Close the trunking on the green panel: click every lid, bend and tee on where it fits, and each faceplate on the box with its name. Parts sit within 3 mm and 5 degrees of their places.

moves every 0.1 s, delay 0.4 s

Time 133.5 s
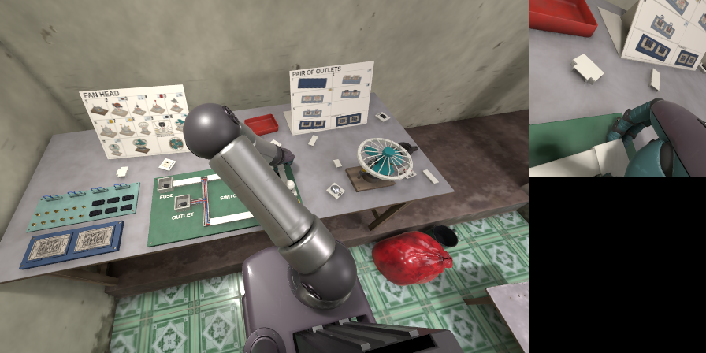C557 R519694390500600500553500585035t515521624i525570626m506571625r490543556l478542551e479572319

Rt500496500i499506500m500504500r500498506l500499503
Rt499500500i499501500r500499504l501499506
Rt500501500r500500503l501499504
Ri500499500r500500502
Rt500501500r500500502l500500502
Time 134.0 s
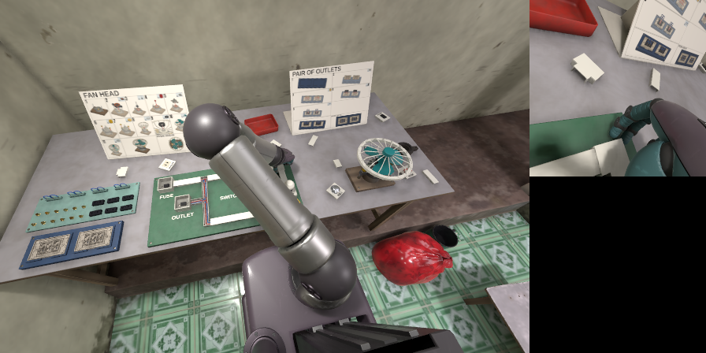C557 R519694390500600500553500585051t515513624i525579625m506580625r490541558l478541552e479572319

R501498499r500500502l500500502
R501494499r500500502
R501487499r500500502
R501485499t500512500i500488500m500488500
R501487499
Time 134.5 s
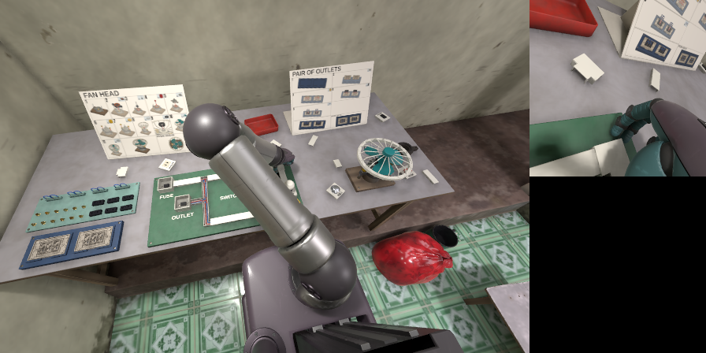C557 R519694390500600500553500585052t515513624i524580625m506580625r490540564l479540559e479572319

R501492498t500511500i500488500m500488500
Rt500502500i500498500m500499500
R500499498t501509498i499495499m500496499r500501498l500500498
Rt500501500i500498500m500499500r500500501l500500499
Rt501508498i499494499m500494499r500500499l500500499
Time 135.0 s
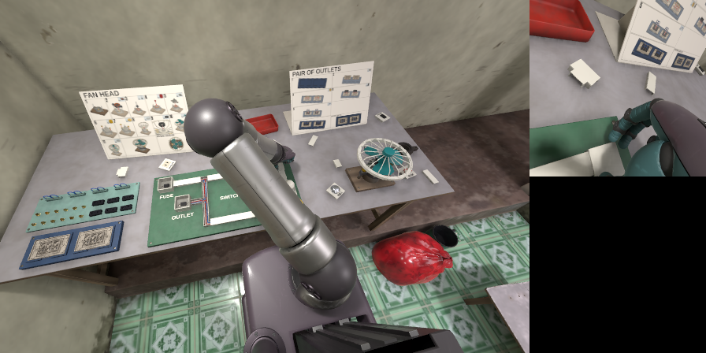C557 R519690390500600500553500585031t515523624i524570626m506570625r490540566l479539560e481569317

Rt500497500i500501500m500501500r500500501l501500501
Rt500506499i500497499m500497499r500500499l501500500
Rt499497502i501502501m500502501r500500501l500500501
Rt499501501i501497501m500496501
Rt500502501i500497501
Rt500505500i500494500m500495500
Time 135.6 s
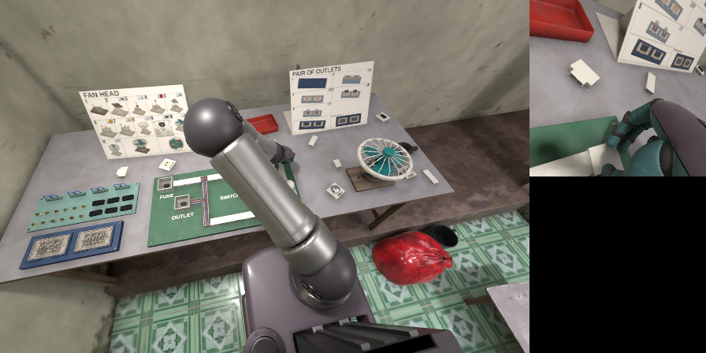C557 R519689389500600500553500585020t516530623i523564625m506565625r490540565l479539559e481568317

Rt500505500i500493500m500494500
Rt500505500i500494500m500494500
Rt500505500i500493500m500494500
Rt500505500i500494500m500494500
Rt500505500m500495500
Rt500505500
